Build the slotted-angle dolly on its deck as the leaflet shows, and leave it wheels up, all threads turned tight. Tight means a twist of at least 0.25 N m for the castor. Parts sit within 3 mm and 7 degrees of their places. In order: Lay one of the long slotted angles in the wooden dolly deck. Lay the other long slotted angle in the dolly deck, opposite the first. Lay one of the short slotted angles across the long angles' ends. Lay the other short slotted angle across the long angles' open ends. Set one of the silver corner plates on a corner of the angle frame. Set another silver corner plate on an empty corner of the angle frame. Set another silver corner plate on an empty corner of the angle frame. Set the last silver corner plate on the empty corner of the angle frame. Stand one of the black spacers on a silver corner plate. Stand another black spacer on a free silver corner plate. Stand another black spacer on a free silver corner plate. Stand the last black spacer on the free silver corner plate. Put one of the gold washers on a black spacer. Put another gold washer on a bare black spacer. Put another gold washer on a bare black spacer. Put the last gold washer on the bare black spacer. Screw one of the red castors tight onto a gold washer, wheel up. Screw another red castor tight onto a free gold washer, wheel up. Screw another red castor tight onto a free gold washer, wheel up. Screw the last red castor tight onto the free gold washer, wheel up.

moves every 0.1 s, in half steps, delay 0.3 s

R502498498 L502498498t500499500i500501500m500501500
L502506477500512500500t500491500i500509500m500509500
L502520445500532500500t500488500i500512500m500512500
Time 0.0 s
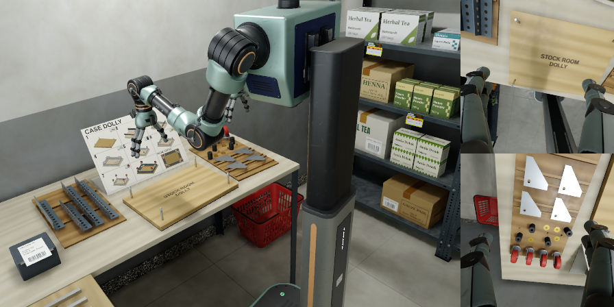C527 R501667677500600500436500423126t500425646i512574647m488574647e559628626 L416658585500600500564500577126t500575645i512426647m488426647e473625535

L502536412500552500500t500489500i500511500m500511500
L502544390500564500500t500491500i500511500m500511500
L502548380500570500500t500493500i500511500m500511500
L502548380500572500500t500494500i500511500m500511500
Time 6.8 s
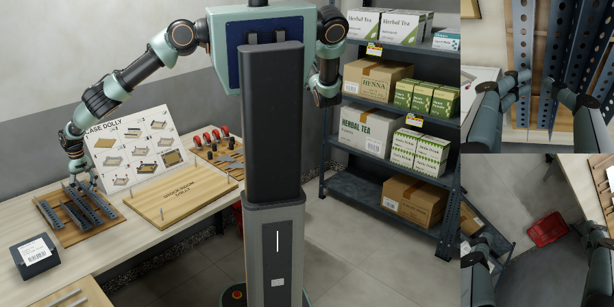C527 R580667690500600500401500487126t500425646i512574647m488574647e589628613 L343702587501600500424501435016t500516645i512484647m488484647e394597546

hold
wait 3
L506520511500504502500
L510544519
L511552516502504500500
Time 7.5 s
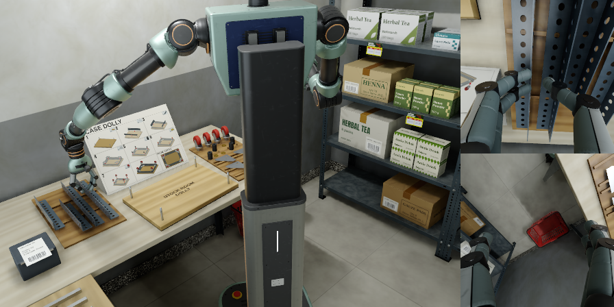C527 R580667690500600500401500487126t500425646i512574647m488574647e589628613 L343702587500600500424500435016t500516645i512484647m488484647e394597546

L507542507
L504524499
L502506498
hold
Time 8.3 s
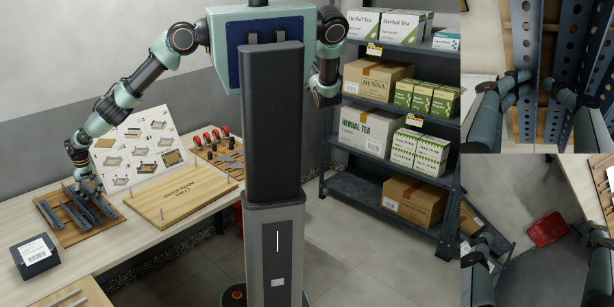C527 R580667690500600500401500487126t500425646i512574647m488574647e589628613 L345713590500600501422500437016t500516645i512484647m488484647e400607555

Lt500496501i500506500m500506500
Lt500496501i500506500m500506500
Lt500495500i500506500m500506500
L502498498t500494500
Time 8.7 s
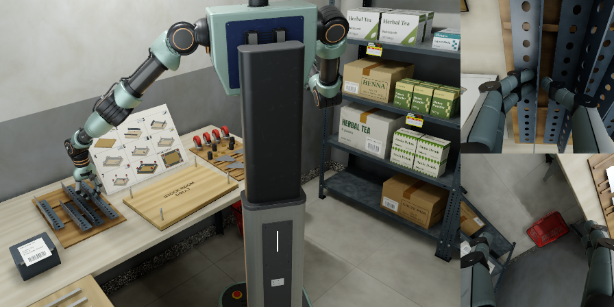C527 R580667690500600500401500487126t500425646i512574647m488574647e589628613 L345713590500600500422500437008t500513645i512488647m488488647e400607555

Lt500493496i500505497m500505497
Lt500485492i500512494m500512494
Lt500478486i500518490m500518490
L502494498500498500500
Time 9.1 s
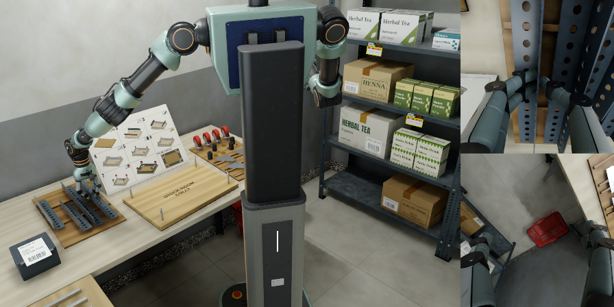C527 R580667690500600500401500487126t500425646i512574647m488574647e589628613 L345713590500600501422500437000t500509646i512493648m488493648e400607555

L509476492500496500500
L522460486500490502500t500479488
L547466469500482502500i500517491
L569480457500472500500
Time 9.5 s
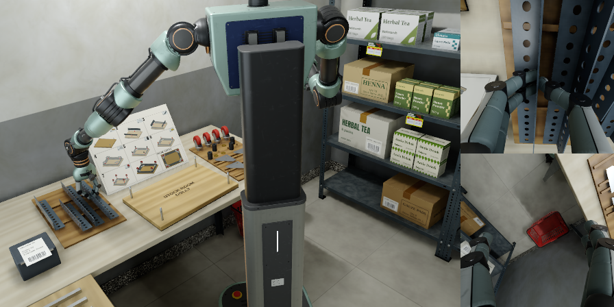C527 R580667690500600500401500487126t500425646i512574647m488574647e589628613 L345712590500600501423500437000t500507645i512495646m488494646e400607555

L586486448500464498500
L595488444500458498500
L606490446502456498500
L612492455502456500500
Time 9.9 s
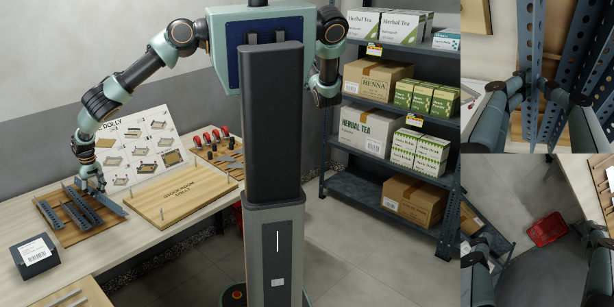C527 R580667690500600500401500487126t500425646i512574647m488574647e589628613 L355707583499600500433499426000t500506644i512494646m488494646e396597540

L612492465500456500500
L617492474500454498500
L623490481500454498500
L624492487502454498500
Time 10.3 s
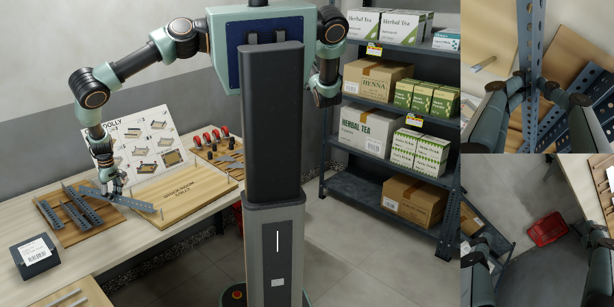C527 R580667690500600500401500487126t500425646i512574647m488574647e589628613 L377706573499600500459500409000t500506644i512494646m488494646e392582531

L626492487502452500500t500481490i500518491m500518491
L632490488500450500500
L633488492500450498500
L630476500500444498500
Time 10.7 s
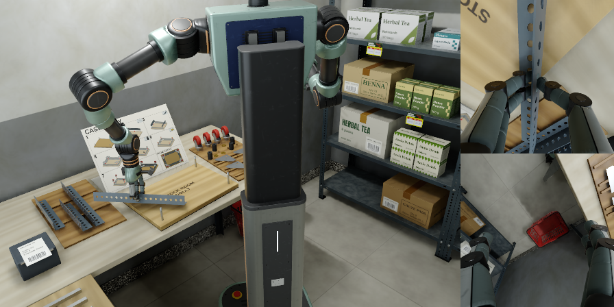C527 R580667690500600500401500487126t500425646i512574647m488574647e589628613 L402705570500600500491500400000t500506644i512494646m488494646e395581524

L625462507500440500500
L613446518500438500500
L596438525500438500500
L569450522500452500500
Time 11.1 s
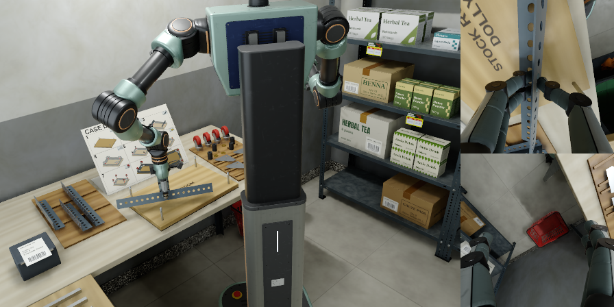C527 R580667690500600500401500487126t500425646i512574647m488574647e589628613 L430702569500600500530500405000t500507645i512495646m488494647e414593509

L539474513500472498500
L519490505502486498500
L511496502502492500500
L506496499500496500500
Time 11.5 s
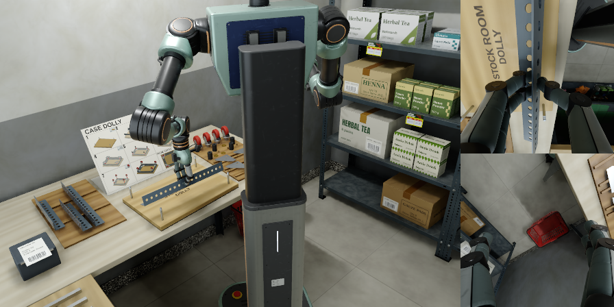C527 R580667690500600500401500487126t500425646i512574647m488574647e589627613 L447691573499600500564500423000t500507645i512495646m488495646e439602500

L504496499
hold
hold
hold
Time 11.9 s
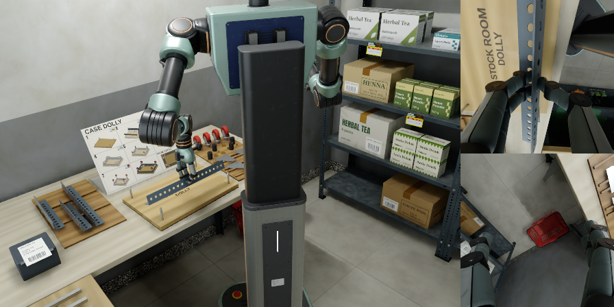C527 R580667690500600500401500487126t500425646i512574647m488574647e589627613 L449691574500600500568500427000t500507645i512495646m488495647e445604500

hold
hold
L500498498
L500500498m500518490
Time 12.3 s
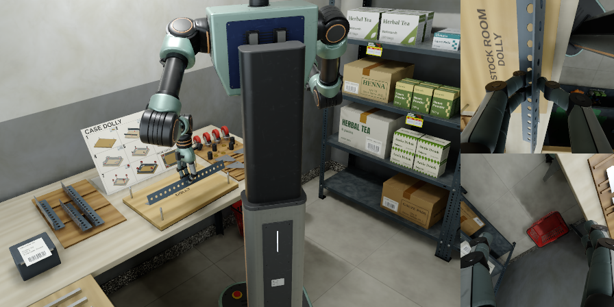C527 R580667690500600500401500487126t500425646i512574647m488574647e589627613 L450691574500600500568500426000t500507645i512495646m488495647e445604500

hold
hold
L514502497507500505500
L530506497512500510500
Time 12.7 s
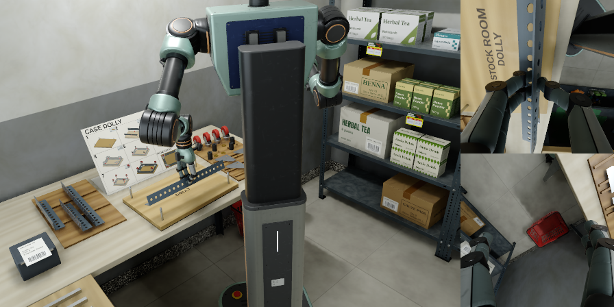C527 R580667690500600500401500487126t500425646i512574647m488574647e589627613 L449691574500600500568500426000t500507645i512495646m488495647e445604500

L539508493514498512500
L539506493515500514500
L530506495512500510500
L520506498509500506500
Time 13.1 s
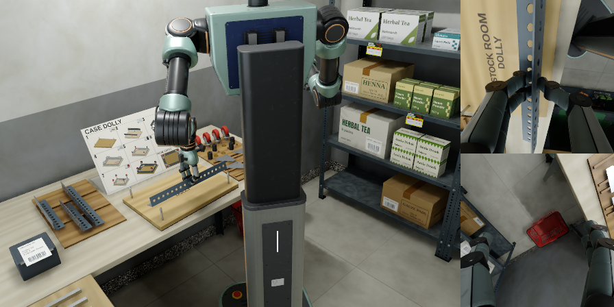C527 R580667690500600500401500487126t500425646i512574647m488574647e589628613 L453693574496600505568506427000t500507645i512495646m488495646e455604498

L508508499
L500510498502500502500
L498506498
hold
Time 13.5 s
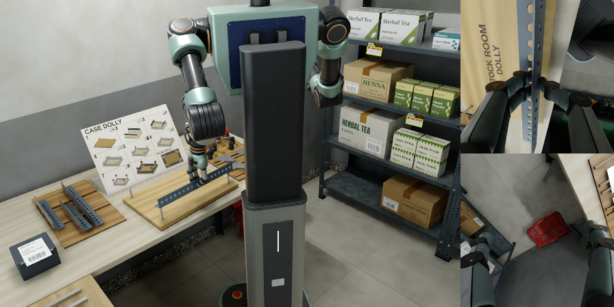C527 R581667690500600500401500487126t500425646i512574647m488574647e589628613 L459695574489599513567517428000t500507645i512495646m488495646e477600497

hold
hold
hold
hold
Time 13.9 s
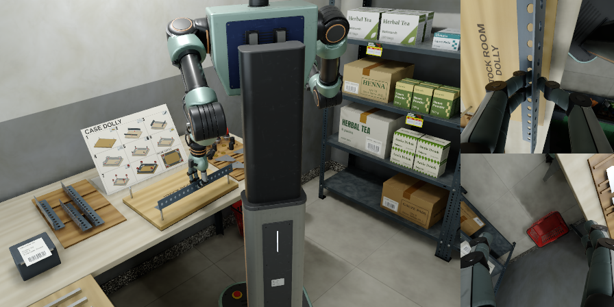C527 R580667690500600500401500487126t500425646i512574647m488574647e589627613 L458696574489599513567517428000t500507645i512495646m488495646e479600498

hold
L502498498
L502500498
L502502498
L500504500
L500506498t500481490i500518490m500519489
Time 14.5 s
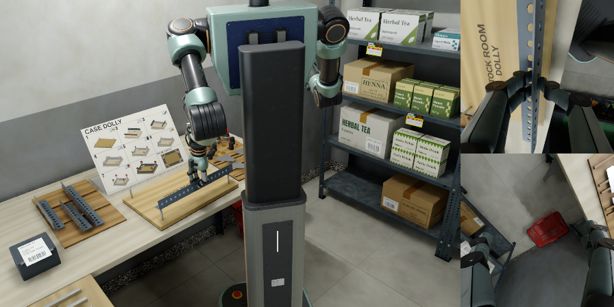C527 R580667690500600500401500487126t500425646i512574647m488574647e589627613 L458696574489599513567517428000t500507645i512495646m488495646e479600498

L500508498
L500510498
L500510498
L502508498
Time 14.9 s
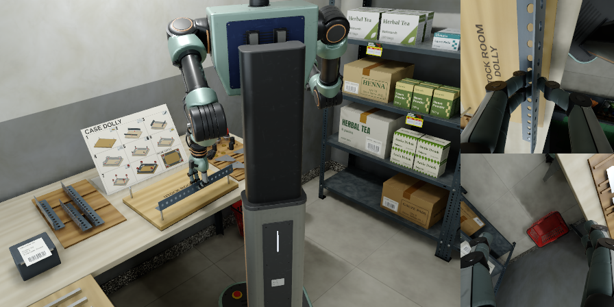C527 R580667690500600500401500487126t500425646i512574647m488574647e589627613 L459698574489598513567517428000t500507645i512495646m488495646e479601498

L502508498
L500508498
L498508498
L500504498
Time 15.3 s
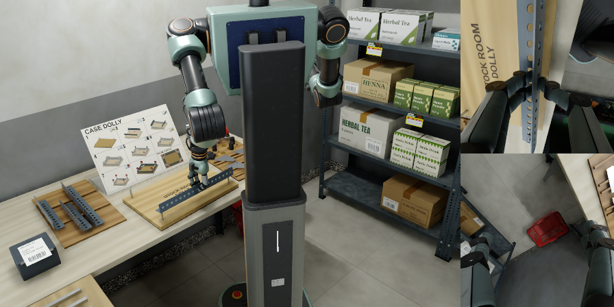C527 R580667690500600500401500487126t500425646i512574647m488574647e589627613 L459700574489599513567517428000t500507645i512495646m488495646e478602499

hold
hold
hold
L500512498
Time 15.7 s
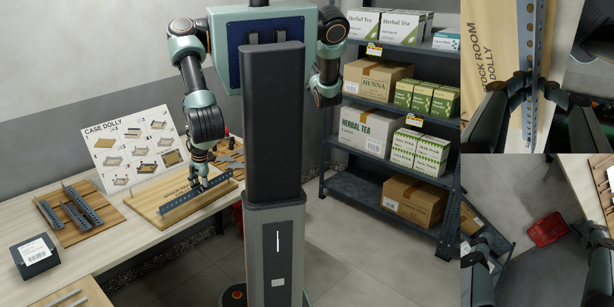C527 R580667690500600500401500487126t500425646i512574647m488574647e589628613 L458702574489599513567517428000t500507645i512495646m488495646e477603499

L500526498
L500530498
L502526498
L503524495
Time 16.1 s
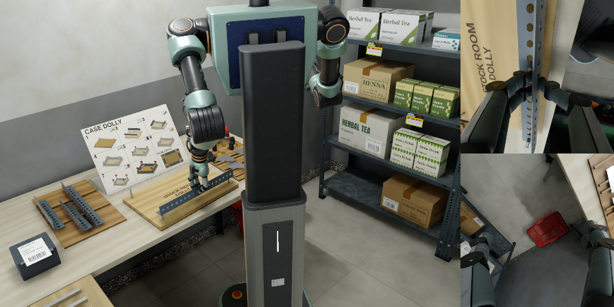C527 R580667690500600500401500487126t500425646i512574647m488574647e589627613 L459703574489599513567517428000t500507645i512495646m488495646e477604500

L503520495
L503510495
hold
hold
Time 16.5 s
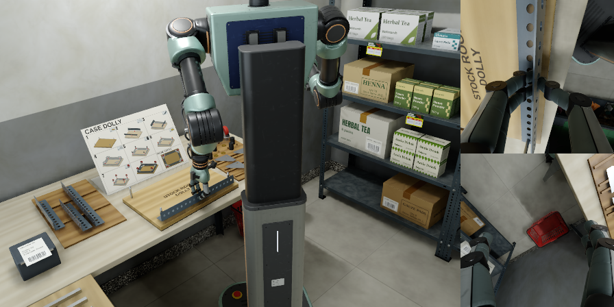C527 R580667690500600500401500487126t500425646i512574647m488574647e589627613 L459710574489599513567517428000t500507645i512495646m488495646e476606502

L502500498t500485493i500513493m500514493
Lt500495498i500505498m500505498
Lt500501500i500499500m500499500
Lt500502500i500498500m500498500
Lt500503500i500497500m500497500
Lt500504500i500496500m500496500
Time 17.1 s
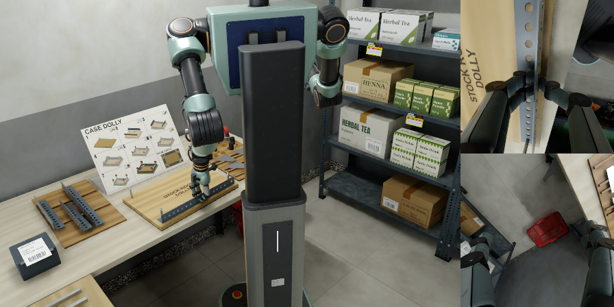C527 R580667690500600500401500487126t500425646i512574647m488574647e589627613 L459711573489598513567517428000t500508645i512495646m488495646e476607502

Lt500508500i500491500m500491500
Lt500506500
Li500494500m500494500
Li500498500m500498500
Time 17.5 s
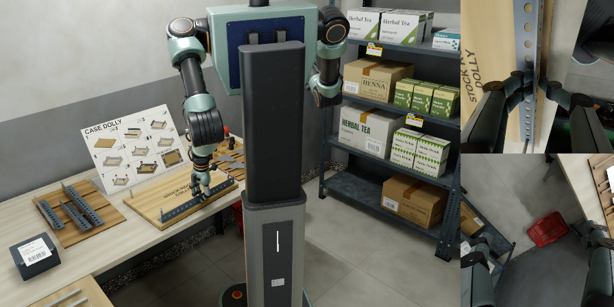C527 R580667690500600500401500487126t500425646i512574647m488574647e589628613 L459712573489598513567517428003t500511645i512491646m488491647e477607502

L498496498
L498476498
L498452498
L494438503500498500500
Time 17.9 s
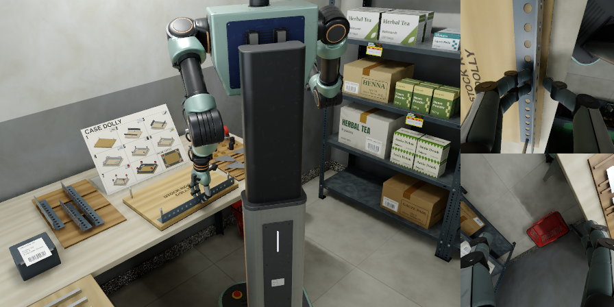C527 R580667690500600500401500487126t500425646i512574647m488574647e589627613 L459712573489598513567517428016t500517645i512484646m488484647e477607502

L483438507498492498500
L451458523498480498500
L422482539497470496500
L411498547497466496500
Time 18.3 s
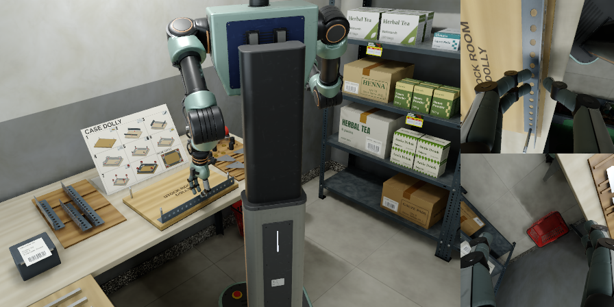C527 R580667690500600500401500487126t500425646i512574647m488574647e589627613 L459703574489599513567517428016t500517645i512484646m488484647e477603500

L418504542497470496500
L439504532498476498500
L459500520500484500500
L481498508500490500500
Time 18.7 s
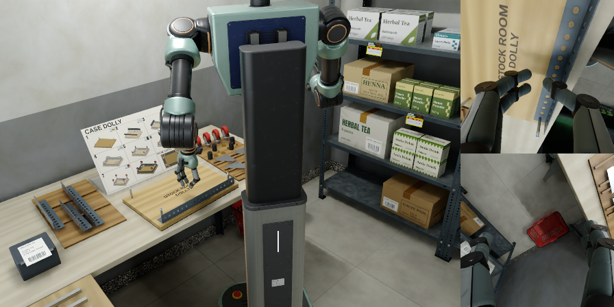C527 R581667690500600500401500487126t500425646i512574647m488574647e589627613 L445698580489599509580514442016t500517645i512484646m488484647e453609502

L496498501
hold
hold
B500501501
